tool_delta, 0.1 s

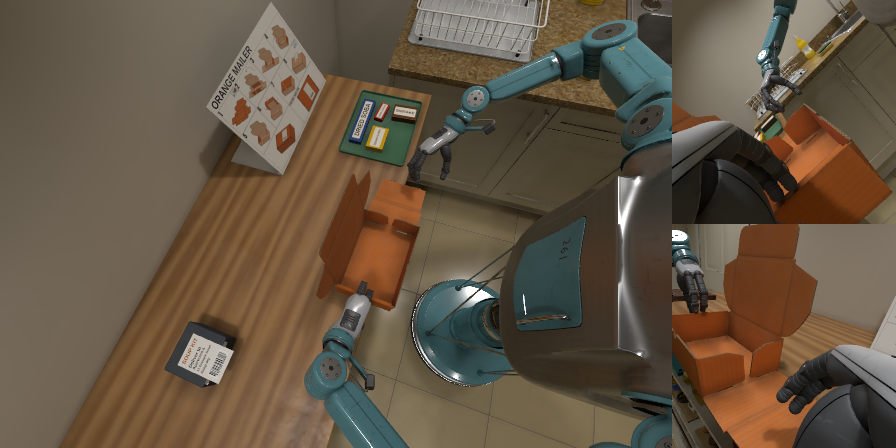R 215 789 463, -3 79 -61, -98 -15 -15, 62, tips 15 9 124, 22 86 125, 4 85 125. L 10 783 109, 12 93 34, -35 36 -86, 32, tips 16 -23 124, 21 -70 125, 5 -70 123. Base. Camera 1762, -6 92 38, 100 7 0

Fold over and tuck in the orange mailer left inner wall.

R484473511492518527507t500496500i500504500m500504500 L501510520498501499500t500500500i501500500m499499502 B500500500
